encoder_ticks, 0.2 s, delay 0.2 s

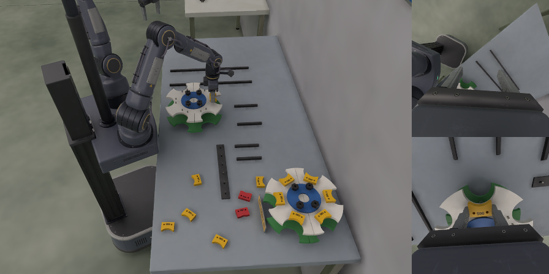R joints -43 51 -37 92 12 51 32, 489 -69 966, -1 0 -100, -40 -92 0, 50. L joints 20 0 8 85 -20 91 -80, 365 387 1222, 0 0 -100, 92 39 0, 81. Torso joints 574. Base. Camera -81 -1185 2036, 29 61 -74, 90 -44 -1
1554,2626,1622,3093,2181,2626,2410,50,2271,2045,2138,3020,1822,3078,1142,81,574,0,0,2048

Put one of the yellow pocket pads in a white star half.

1563,2638,1629,3095,2185,2610,2407,38,2271,2046,2138,3019,1822,3078,1143,81,574,0,0,2048
